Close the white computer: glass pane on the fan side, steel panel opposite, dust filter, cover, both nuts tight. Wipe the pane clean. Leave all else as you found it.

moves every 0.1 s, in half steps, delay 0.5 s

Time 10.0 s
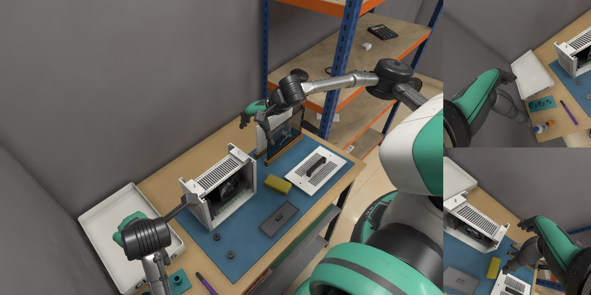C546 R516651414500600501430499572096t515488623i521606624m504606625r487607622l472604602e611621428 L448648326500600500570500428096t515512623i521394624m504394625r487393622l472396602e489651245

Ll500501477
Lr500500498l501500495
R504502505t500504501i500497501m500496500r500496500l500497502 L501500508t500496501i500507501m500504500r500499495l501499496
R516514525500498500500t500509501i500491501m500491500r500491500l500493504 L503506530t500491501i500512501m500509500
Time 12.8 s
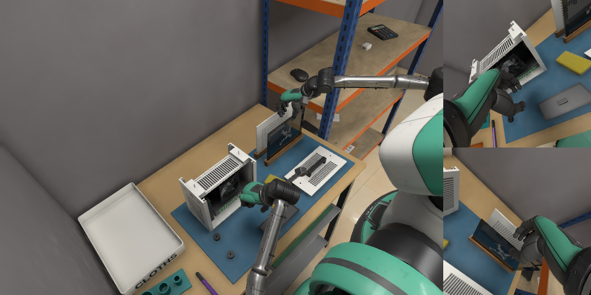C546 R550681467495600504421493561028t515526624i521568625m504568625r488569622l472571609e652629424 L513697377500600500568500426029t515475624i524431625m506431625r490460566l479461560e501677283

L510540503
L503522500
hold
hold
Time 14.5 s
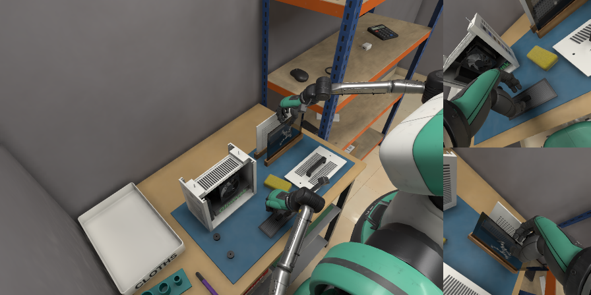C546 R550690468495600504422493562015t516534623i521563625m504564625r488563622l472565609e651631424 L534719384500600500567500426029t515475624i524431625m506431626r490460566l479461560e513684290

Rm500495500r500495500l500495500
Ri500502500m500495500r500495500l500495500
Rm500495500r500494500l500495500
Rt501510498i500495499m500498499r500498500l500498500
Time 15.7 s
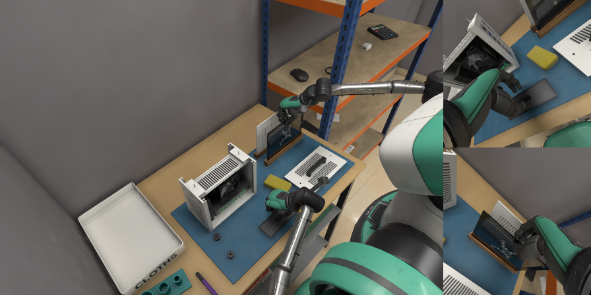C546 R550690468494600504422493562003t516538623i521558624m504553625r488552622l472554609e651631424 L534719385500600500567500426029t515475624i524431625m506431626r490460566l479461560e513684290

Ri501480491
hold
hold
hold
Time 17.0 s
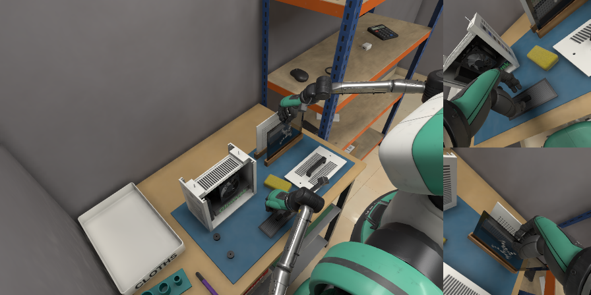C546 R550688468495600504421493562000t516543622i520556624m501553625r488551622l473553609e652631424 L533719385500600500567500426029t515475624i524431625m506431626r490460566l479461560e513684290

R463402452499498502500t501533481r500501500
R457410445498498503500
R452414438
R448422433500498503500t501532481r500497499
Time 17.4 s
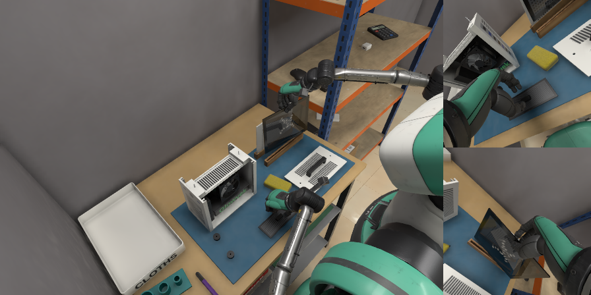C546 R548670466494600504422493562000t517543622i520557625m502551624r488548620l473553609e651627424 L533719384500600500567500426029t515475624i524431625m506431626r490460566l479461560e513684290

R444430428499498502500
R440442424499498502500
R438450420499498502500t500532481r500502500
R435460418500498503500
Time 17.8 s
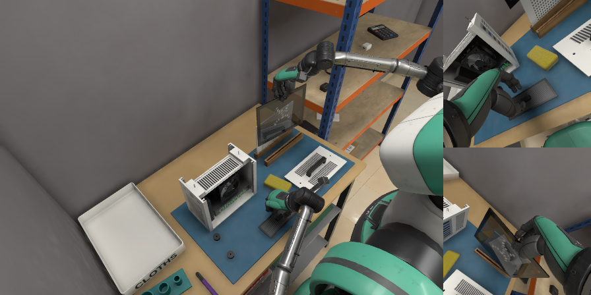C546 R541650457492600504421491561000t517543622i519557624m501551624r488549621l473553609e646622426 L533719384500600500567500426029t515475624i524431625m506431626r490460566l479461560e513684289

R431468415m504487493r500501500e427474500
R431480412499498502500r501497499e421476495
R431484412
R431494412498500503500
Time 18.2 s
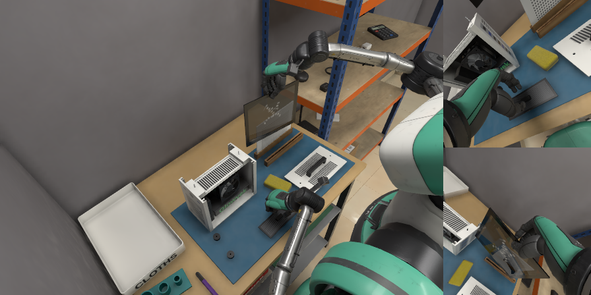C546 R531638444490600503420491560000t517543622i519557624m501551624r488547620l473553609e635619429 L533719384500600500567500426029t515475624i524431625m506431626r490460566l479461560e513684290

R431498415499500504500
R436504419t499532481m504487492
R441506425502498501500
R452510438
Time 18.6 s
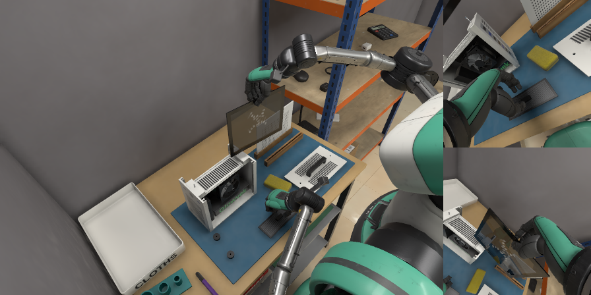C546 R517631427489599503420490559000t516543622i519557624m501551625r488549620l473553609e619614429 L533719385500600500567500426029t515475624i524431625m506431626r490460566l479461560e513684290

R462512451
R476514469499500502500
R486514482
R494512491t498531482i501478489r500499499
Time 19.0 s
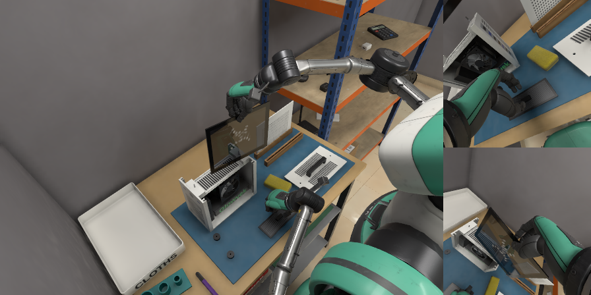C546 R501631408487599501420489559000t516543622i519557624m501551625r488548620l473553609e602612425 L533719384500600500567500426029t515475624i524431625m506431626r490460566l479461560e513684290

R498506496
R501500498
hold
hold
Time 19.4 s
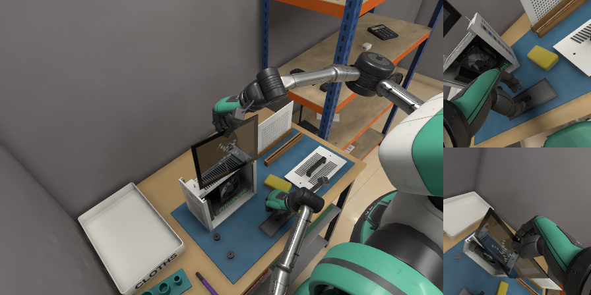C546 R493633397487599502419489558000t516543622i519557624m502551625r488548620l473553609e592611421 L533719384500600500567500426029t515475624i524431625m506431626r490460566l479461560e513684290

hold
hold
hold
hold
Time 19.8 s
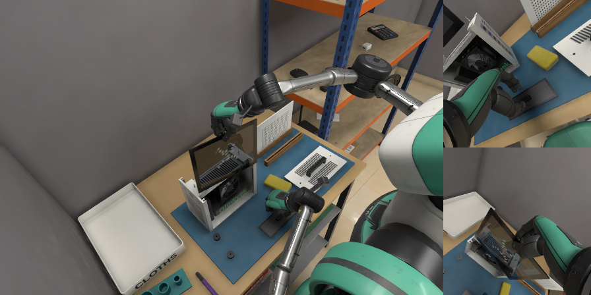C546 R492636396487599501420489558000t516543622i518557624m502551625r488548620l473553609e591612421 L533719384500600500567500426029t515475624i524431625m506431626r490460566l479461560e513684290

Rt497531482i502477489
hold
R501496498
hold
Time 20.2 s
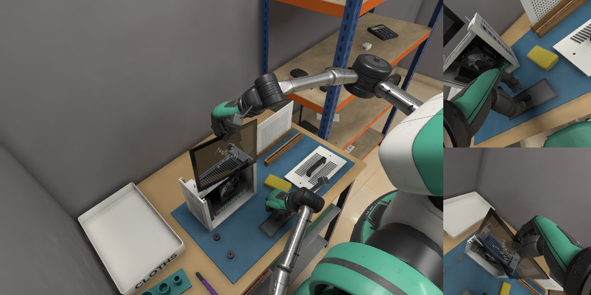C546 R492636396487599501420489558000t516543622i518557624m502551625r488548620l473553609e592612421 L533719384500600500567500426029t515475624i524431625m506431626r490460566l479461560e513684290

hold
hold
R501496498502498501500
R502496497502494501500
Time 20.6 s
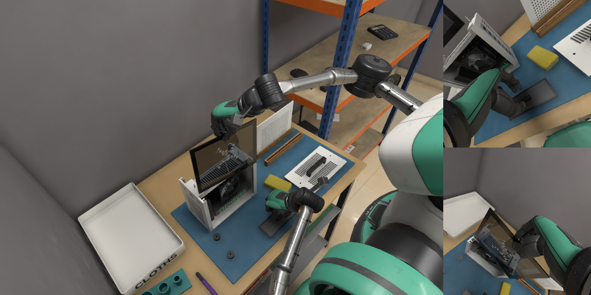C546 R492636396487599501420489558000t516543622i519557624m502551625r488548620l473553609e592612421 L533719384500600500567500426029t515475624i524431625m506431626r490460566l479461560e513684290

R504496495502492501500
R505498494502490504500
R506498492502488504500
R506500492503488502500t496531482i500478489r500499500
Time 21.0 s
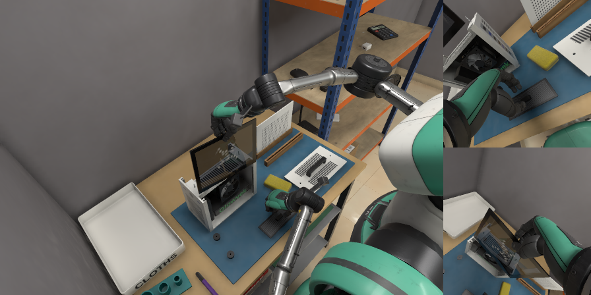C546 R492636396487599501420489558000t516543622i519557624m502551625r488548620l473553609e592612421 L533719384500600500567500426029t515475624i524431625m506431626r490460566l479461560e513684290

R505502494503490502500
R504506495502494501500
R501508498500496500500
R503510500i498480490m503485491
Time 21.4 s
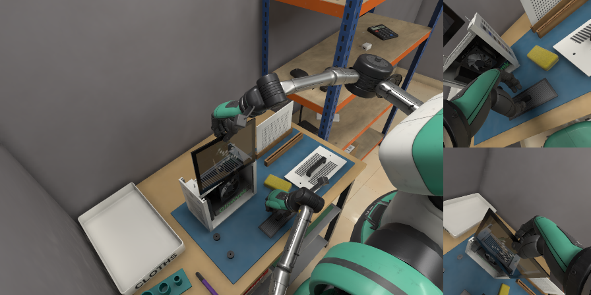C546 R492636395485599502417487554000t516543622i519557624m502551625r488548620l473553609e593613421 L533719384500600500567500426029t515475624i524431625m506431626r490460566l479461560e513684290

R504510501
R506506502
R506504505t495531482m501488493
hold
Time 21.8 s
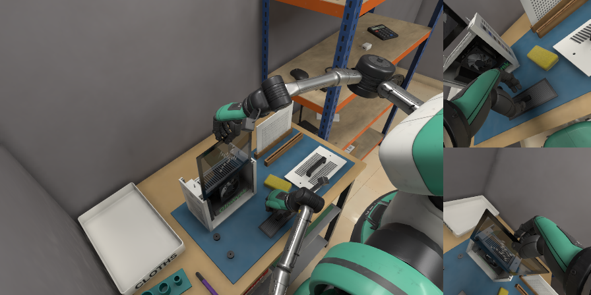C546 R493637394484599503414484548000t516542623i522556624m502552625r488549621l473553609e595614422 L533719384500600500567500426029t515475624i524431625m506431626r490460566l479461560e513684290

R503498502m499489494
Rm497491496
hold
Rm499488493r501496498
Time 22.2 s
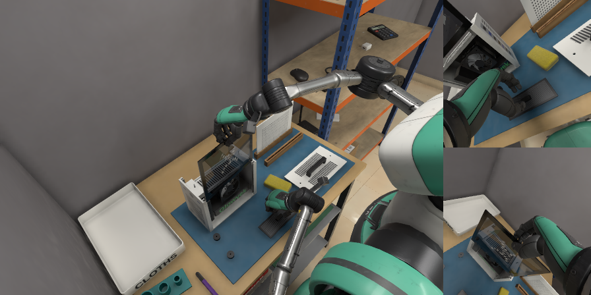C546 R493639395484599503413485547000t516542623i521557624m505552625r488549621l473553609e596615423 L533719384500600500567500426029t515475624i524431625m506431626r490460566l479461560e513684290

hold
Rm501486492
R501494498m502485492
R501490498m504484491
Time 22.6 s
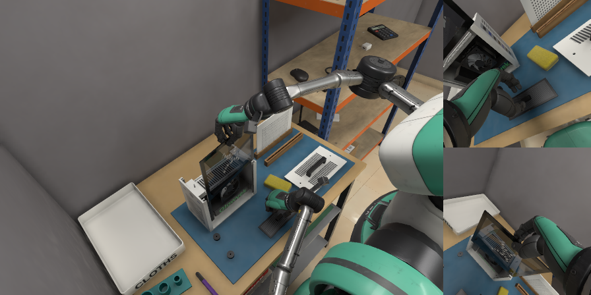C546 R494639395484599503413485547000t516542623i521557624m506553626r488550621l473553609e596615423 L533719384500600500567500426029t515475624i524431625m506431626r490460566l479461560e513684290

R500486497
R498484499m501487492
Rt497531483m502486492
hold
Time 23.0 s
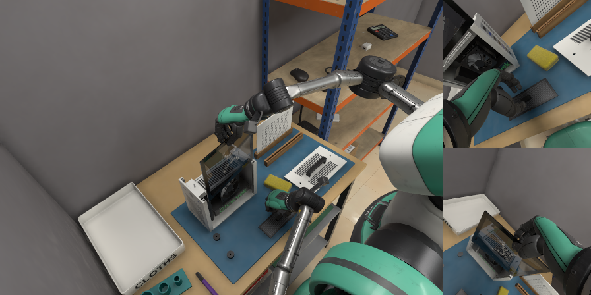C546 R494639395484599503413485547000t515542623i521557624m502552625r488550621l473553609e596615423 L533719384500600500567500426029t515475624i524431625m506431626r490460566l479461560e513684290

hold
hold
R501496498500502503500
R500496497500506503500
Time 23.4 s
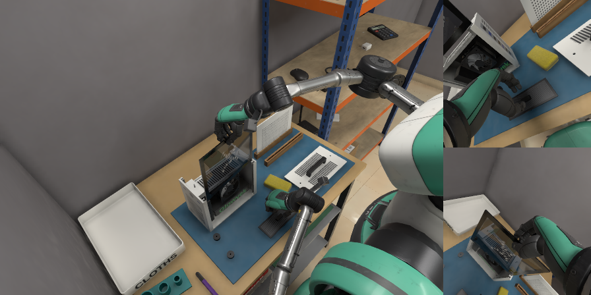C546 R494638395484599502413485547000t515542623i521557624m503552625r488550621l473553609e596615423 L533719384500600500567500426029t515475624i524431625m506431626r490460566l479461560e513684290

R498496496500508500500
R497494498500510500500
R497494498499510502500
R497496498499510502500m501487493r500495497
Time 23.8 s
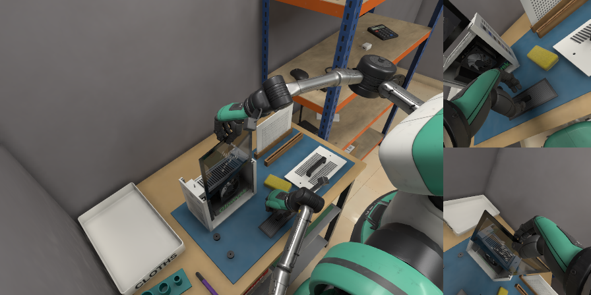C546 R494637395484599502413485547000t515542623i521556624m504553625r488550621l473553609e596614423 L533719384500600500567500426029t515475624i524431625m506431626r490460566l479461560e513684290

R497498498500510500500
R500502497
R501504498t496531482m498490495r501496498
R503506500500502500500
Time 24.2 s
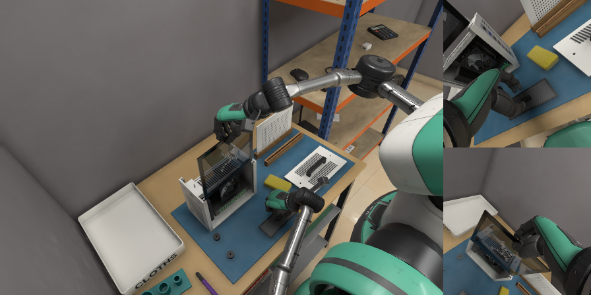C546 R493637395483599503416484552000t515542623i521556624m504553625r488550621l473553609e595614422 L533719384500600500567500426029t515475624i524431625m506431626r490460566l479461560e513684290

R503506502
R505506504m500487493r501495498
R506502505
hold
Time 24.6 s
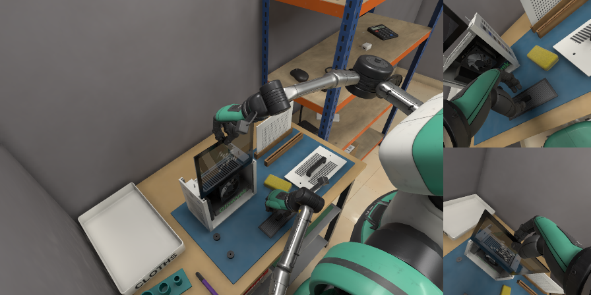C546 R493637395483598504419484557000t516542623i521556624m507553626r487549620l473553609e593614421 L533719384500600500567500426029t515475624i524431625m506431626r490460566l479461560e513684290

R506498502r501496498
hold
hold
hold
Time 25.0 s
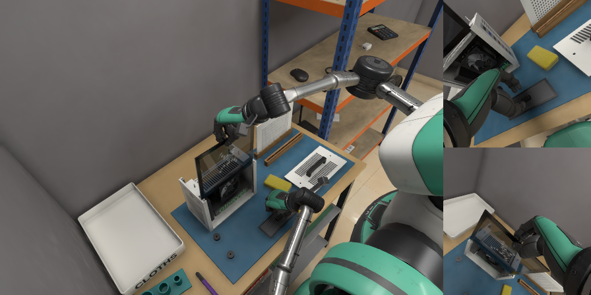C546 R493639395483598504420484558000t516542623i521556624m505553626r487550621l473553609e593614422 L533719384500600500567500426029t515475624i524431625m506431626r490460566l479461560e513684290

hold
R502496501
hold
R504496501
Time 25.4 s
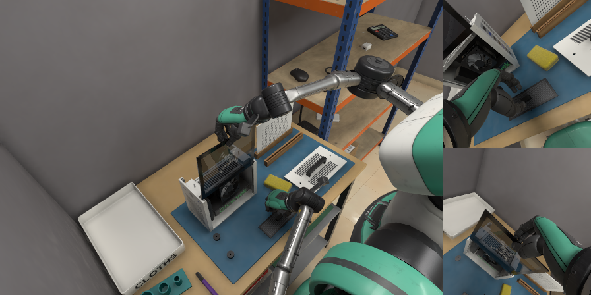C546 R494640396483598504420484558000t516542623i521556624m505553626r487550621l473553609e594615422 L533719384500600500567500426029t515475624i524431625m506431626r490460566l479461560e513684290

R504500501
R504504501
R503508500
R503510500t497530483r501495497
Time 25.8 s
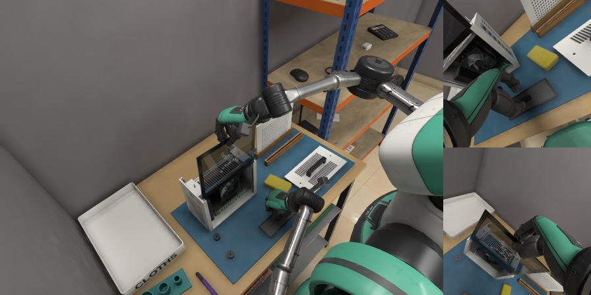C546 R494640396483598504420484558000t516542623i521556624m505553626r487550621l473553609e595615422 L533719384500600500567500426029t515475624i524431625m506431626r490460566l479461560e513684290

R500510500
R500508500
hold
hold
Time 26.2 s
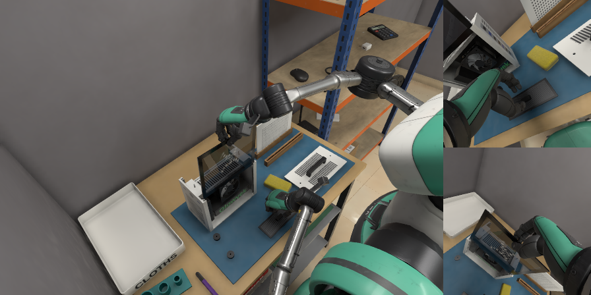C546 R494640396483598504420484558000t516542623i521556624m505553626r487550621l473553609e595615423 L533719384500600500567500426029t515475624i524431625m506431626r490460566l479461560e513684290

hold
R496520492505498496500
R490548487508498493500
R486580485509498492500
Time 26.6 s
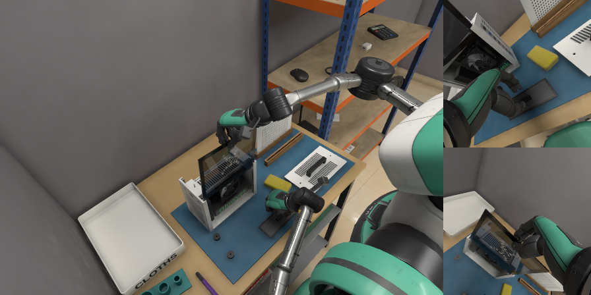C546 R494643396483598504420484558000t516542623i521556624m505553626r487550621l473553609e595616423 L533719384500600500567500426029t515475624i524431625m506431626r490460566l479461560e513684290

R488594489508500493500m500487492r502494497
R493606492
R500608497
R504600498m503485491r501494496
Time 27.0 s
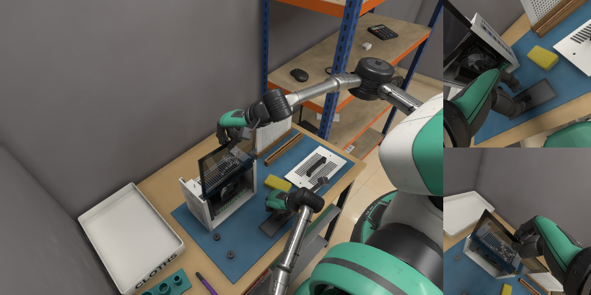C546 R494643396483598504420484558000t516542623i521556624m505553626r487549621l473553609e595616423 L533719384500600500567500426029t515475624i524431625m506431626r490460566l479461560e513684290

R504584498
R501562498e501536496
R501542498m502486492r501495497
R501526498
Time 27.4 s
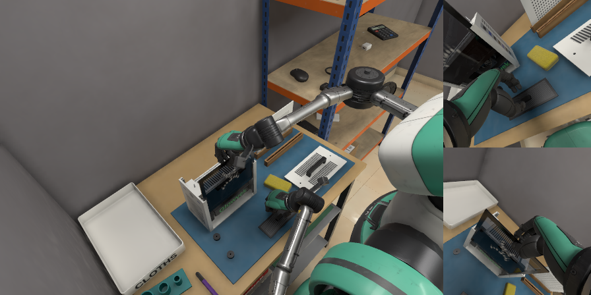C546 R492661394488599509418485556000t516542623i521556624m503552625r488549621l473553609e591623421 L533719384500600500567500426029t515475624i524431625m506431626r490460566l479461560e513684290

R501518498t497523489i499484493m502490494r500496498
R501510498t499508497i500495498m502496498r500499499
Rt500499500i500501500m501500500r500501500
Ri499501500m500501500r500501500l500502500
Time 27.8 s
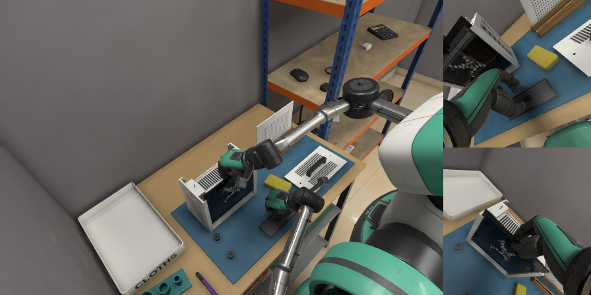C546 R492682394488599509418485556000t516542623i521556624m504552625r488549620l473553609e591631420 L533719385500600500567500426029t515475624i524431625m506431626r490460566l479461560e513684290

Rt499499500i500501500m500502500r500502500l500503500
Rt499498500i500502500m500502500r500502500l500503500
Rt499496499i500504499m500504499r500504500l500504500
Rm500503499
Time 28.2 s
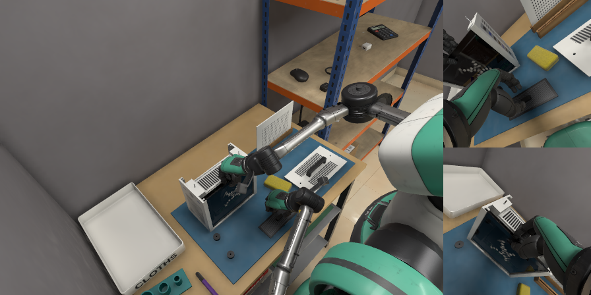C546 R492687394488599509419485556000t516542623i522557624m503552625r488550620l473553609e591634419 L533719384500600500567500426029t515475624i524431625m506431626r490460566l479461560e513685290

Rt500497500i500502500m500504499r500506500l500505500
Rt500497501i500500501m500504500r500506501l500505500
Ri500499501
R500498500t500498502i500498501m501501501
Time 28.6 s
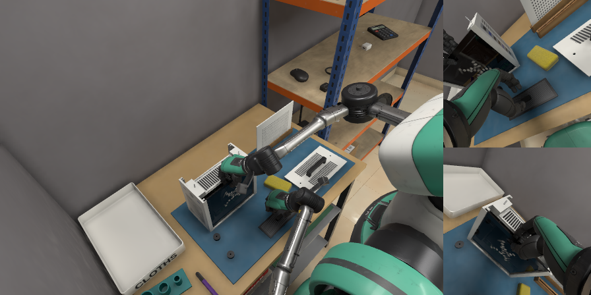C546 R492687394488599510419485556003t516539623i521559625m503555626r488552620l473556609e591634419 L533719384500600500567500426029t515475624i524431625m506431626r490460566l479461560e513685290

R500494500t500499501r500501500
R500490500
R501486498
Rt500499500
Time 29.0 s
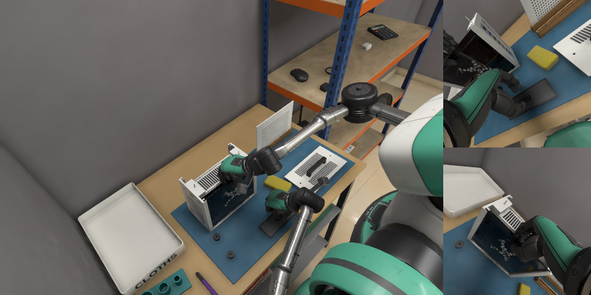C546 R492687394488599510419485556011t515535623i521563625m503560625r488559621l473562609e591634419 L533719384500600500567500426029t515475624i524431625m506431626r490460566l479461560e513685290

hold
hold
R499474502t500498500i500502500m500502500r500503500l500503500
R500448503t500493500i500507500m500507500r500508500l500508500
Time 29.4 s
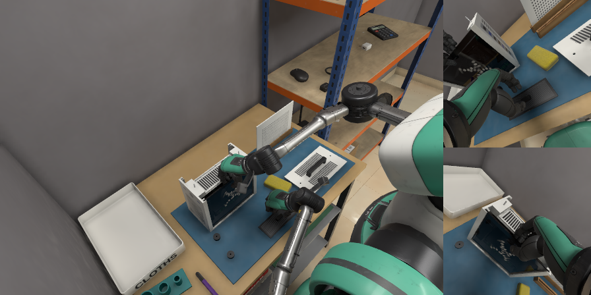C546 R492686394488599510419485556013t515533624i521561626m504561626r488561621l473563609e591634420 L533719384500600500567500426029t515475624i524431625m506431626r490460566l479461560e513685290

R506436515l500507500
R517446531
R532464554498502499500
R542484574497502498500
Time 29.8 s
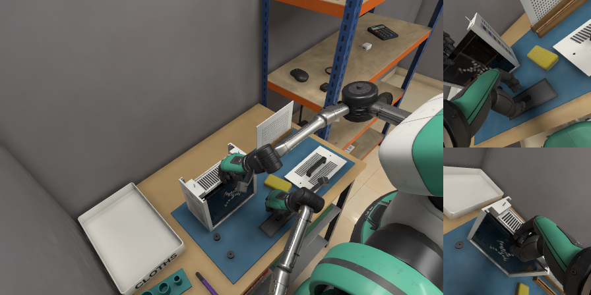C546 R492685394488599510419485556014t515532624i521561626m504561626r488561621l473563609e591633420 L533719384500600500567500426029t515475624i524431625m506431626r490460566l479461560e513685290

R549496590497502498500
R553500598498502496500
R557502601
R557504601498502499500
